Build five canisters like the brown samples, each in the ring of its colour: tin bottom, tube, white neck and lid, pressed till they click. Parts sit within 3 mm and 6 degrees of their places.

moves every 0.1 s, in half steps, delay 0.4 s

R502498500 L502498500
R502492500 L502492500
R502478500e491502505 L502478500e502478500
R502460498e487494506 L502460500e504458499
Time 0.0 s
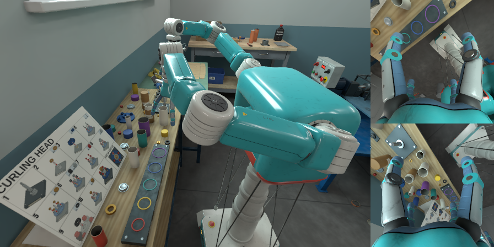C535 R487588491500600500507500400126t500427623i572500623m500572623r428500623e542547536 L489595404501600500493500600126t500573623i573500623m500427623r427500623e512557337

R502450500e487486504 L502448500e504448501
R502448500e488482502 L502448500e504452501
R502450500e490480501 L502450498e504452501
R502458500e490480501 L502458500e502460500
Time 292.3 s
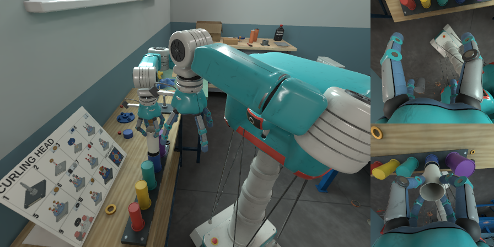C535 R468612396501600501582499557042t500473623i528500622m500528623r472500622e472563467 L502578352501600500448500586126t500573623i573500623m500427623r427500623e554539303

R502508500i492498498m499492497r508498498
R502506502i492498497r508498497
R502504502i492498497m499492497r508498497
R502502502i492498497r508498497
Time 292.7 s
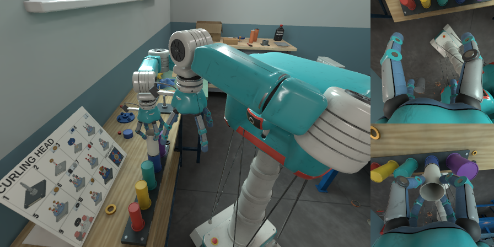C535 R468616396501600501582499557042t500473623i528500622m500528623r472500622e472565467 L502578352501600500448500586126t500573623i573500623m500427623r427500623e554539303

R502500500i493498498m499492498r508498498
Rt500506498i493498498m499492498r508498498
Ri493498498m499492498r508498498
Ri493498498m499491497r508498498
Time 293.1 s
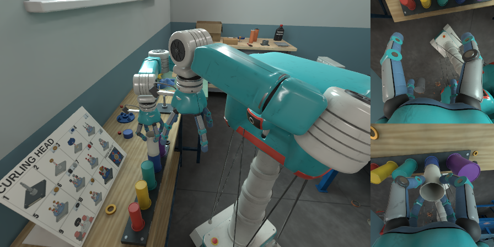C535 R468617396501600501582499557042t500473623i528500622m500528622r472500622e472566467 L502578352501600500448500586126t500573623i573500623m500427623r427500623e554539303

Ri493498498m499491498r508498498
R502500500i493498498m499491498r508498498
R502516500i493498498m499492498r508498498
R502534502i493498497m499491497r508498497
R500548502i493498498m499491497r508498497
R500552502i493498498m499491497r508498497
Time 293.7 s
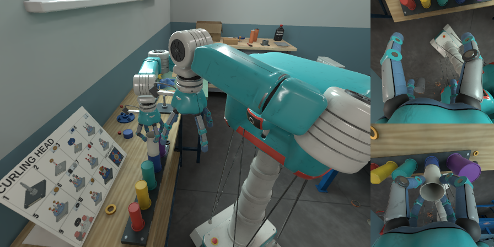C535 R468618396501600501582499557042t500473622i528500622m500528623r472500623e472566467 L502578352501600500448500586126t500573623i573500623m500427623r427500623e554539303

R502548500i493498498m499492497r508498498
R502540500i492498498m499492497r508498498
R502528500i492498498m499492497r508498498
R502516500i492498498m499492498r508498498
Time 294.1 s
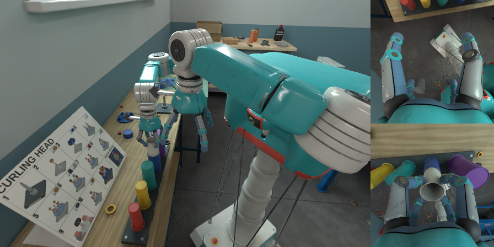C535 R467626396501600501582499557042t500473622i528500622m500528623r472500622e472570467 L502578352501600500448500586126t500573623i573500623m500427623r427500623e554539303

R502508500i493498498m499492498r508498498
R502506500i493498498m499492498r509498498
Ri493498497m499491497r509498497
Ri493498497m499491497r508498497
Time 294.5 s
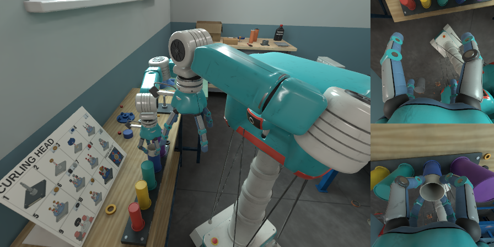C535 R467634396501600501582499557042t500473622i528500622m500528622r472500623e472574467 L502578352501600500448500586126t500573623i573500623m500427623r427500623e554539303

Ri493498498m499491497r508498497
Ri493498498m499492497r508498497
Rt500504499i494498499m499494499r506498499
Rt500501500i498499500m500498500r502499500
Rt500499500i501500500m500501500r499500500
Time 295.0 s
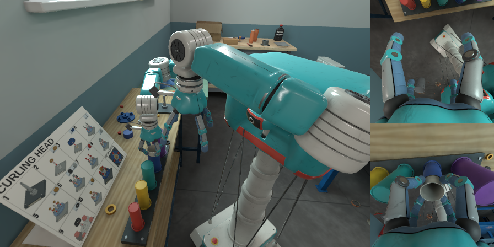C535 R468636396501600501582499557042t500473622i528500622m500528622r472500622e472575467 L502578352501600500448500586126t500573623i573500623m500427623r427500623e554539303

Rt500498500i502500500m500502500r498500500
Rt500497500i503500500m500503500r497500500
R502496500t500496500i504500500m500504500r496500500
Rt500491500i508500500m500508500r491500500
Rt500492500i508500500m500508500
Rt500494500r494500500
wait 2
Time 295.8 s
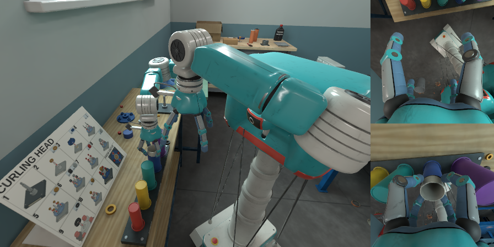C535 R468636396501600501582499557049t500469623i531500623m500532623r469500623e472575467 L502578352501600500448500586126t500573623i573500623m500427623r427500623e554539303

R502492502
R502486502
R502472500
R500460502
R487452510502502500500
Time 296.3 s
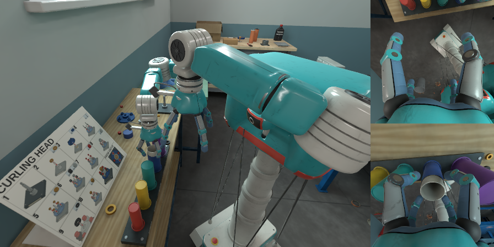C535 R468636396501600501582499557065t500461623i539500623m500539623r461500623e472575467 L502578352501600500448500586126t500573623i573500623m500427623r427500623e554539303

R471450523502504500500e500466516
R451460540500508500500
R432474556498512500500
R427486565500512500500
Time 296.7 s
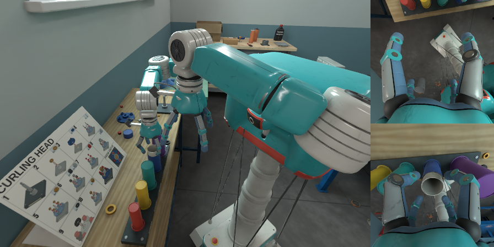C535 R468632396501600501582499557065t500461623i539500623m500539623r461500623e472573467 L502578352501600500448500586126t500573623i573500623m500427623r427500623e554539303

R427490569500512502500
R432492572500514502500
R436494575500514500500
R442498579500514500500
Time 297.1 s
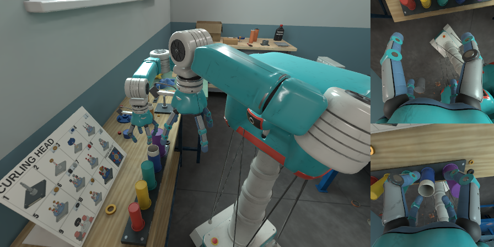C535 R459623402501600501585499553065t500461623i539500623m500539623r461500623e473567473 L502578352501600500448500586126t500573623i573500623m500427623r427500623e554539303

R445500584500514502500
R451506586500514502500
R455514587500512500500
R461526586498512500500
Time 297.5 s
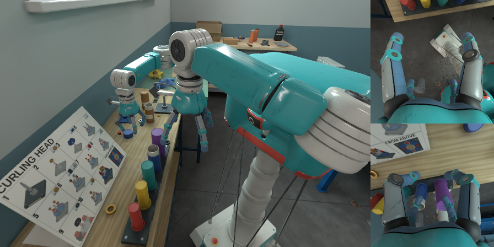C535 R444622418500600501590499544065t500461623i539500623m500539623r461500623e476565482 L502578352501600500448500586126t500573623i573500623m500427623r427500623e554539303

R465536582500512502500
R472552575500510502500
R480564564500508500500
R488568547500506500500
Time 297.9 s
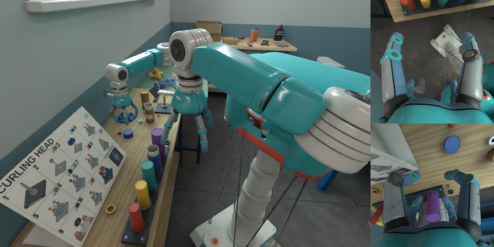C535 R431624438500600501594499534065t500461623i539500623m500539623r461500623e479564491 L502578352501600500448500586126t500573623i573500623m500427623r427500623e554539303

R494564528500504502500
R498552512
R499538506
R500524502500502500500
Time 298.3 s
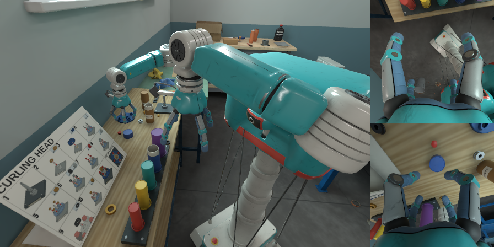C535 R425635455500600500596499527065t500461623i539500623m500539623r461500623e482567496 L502578352501600500448500586126t500573623i573500623m500427623r427500623e554539303

R502514500
R502506500
hold
hold
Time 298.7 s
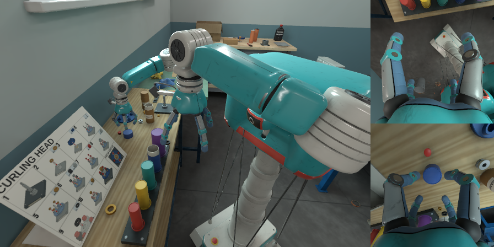C535 R424646459500600500597500525065t500461623i539500623m500539623r461500623e482572495 L502578352501600500448500586126t500573623i573500623m500427623r427500623e554539303

hold
R500512502m500499500
R500526502
R502538502
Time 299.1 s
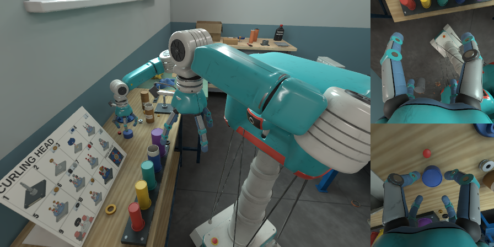C535 R424649459500600500597500524065t500461623i539500623m500539623r461500623e482574495 L502578352501600500448500586126t500573623i573500623m500427623r427500623e554539303

R502542502
R502536500
R502526498
R500516500
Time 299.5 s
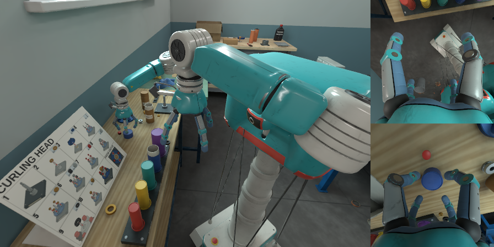C535 R423652459500600500597500524065t500461623i539500623m500539623r461500623e482575494 L502578352501600500448500586126t500573623i573500623m500427623r427500623e554539303

R502508500
R502502502
hold
hold
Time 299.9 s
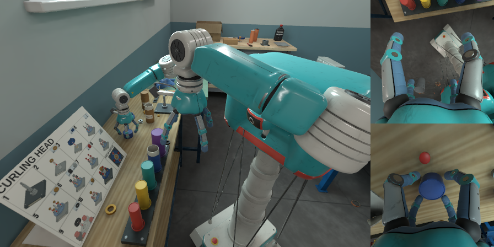C535 R424661459500600501597500524064t500461623i539500623m500539623r461500623e482580492 L502578352501600500448500586126t500573623i573500623m500427623r427500623e554539303

hold
Rt500508500i492500500m500492500r508500500
Rt500512500i489500500m500488500r512500500
Rt500512500i489500500m500488500r512500500
Rt500502500i497500500m500497500r503500500
Rt500506498i491500498m500490497r509500497
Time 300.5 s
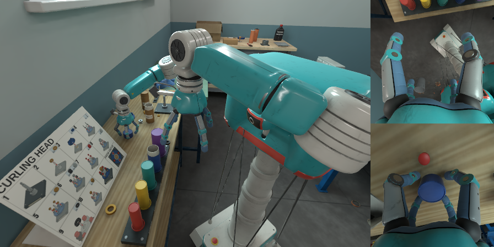C535 R424662459500600500597500525064t500461623i539500623m500539623r461500623e482581492 L502578352501600500448500586126t500573623i573500623m500427623r427500623e554539303

Rt500512495i483500494m500481493r518500493
Rt500514494i480500492m500479491r521500491
Rr520500492
hold
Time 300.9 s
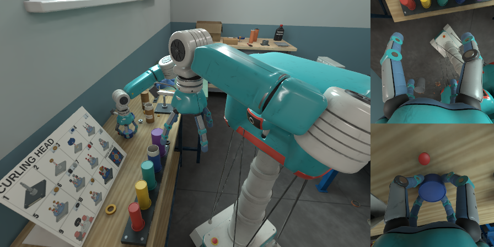C535 R424662459500600500597500525048t500470624i531500623m500531624r469500624e482581492 L502578352501600500448500586126t500573623i573500623m500427623r427500623e554539303

hold
R502480500
R502462498
R504442497500498500500
R507428495
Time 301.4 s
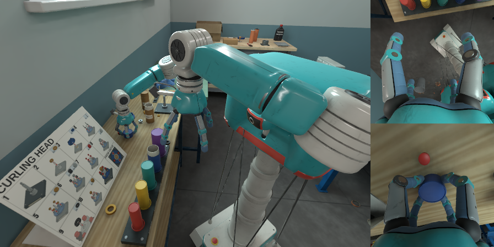C535 R424662459500600500597500525045t500471622i530500622m500529623r470500622e482581492 L502578352501600500448500586126t500573623i573500623m500427623r427500623e554539303

R511412489500496500500
R518400482500494500500e502444514
R526400469500492500500
R536406458500490500500
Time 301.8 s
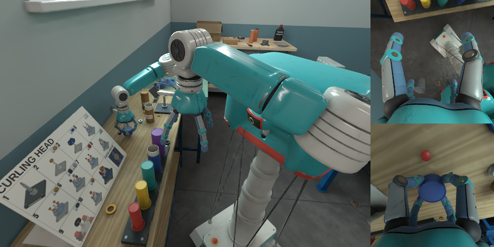C535 R424655459500600501597500525045t500471622i530500622m500529623r470500622e482577493 L502578352501600500448500586126t500573623i573500623m500427623r427500623e554539303

R543418445500488500500
R550432438500486498500
R558450427500482498500
R561464419500480500500
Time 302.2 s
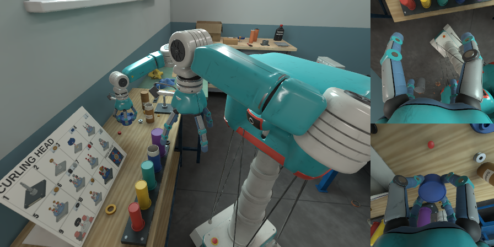C535 R427635454500600501596500529045t500471622i530500622m500529623r470500622e483566497 L502578352501600500448500586126t500573623i573500623m500427623r427500623e554539303

R563478417500480500500
R565488418500480500500
R565496416500480500500
R565498416498478498500
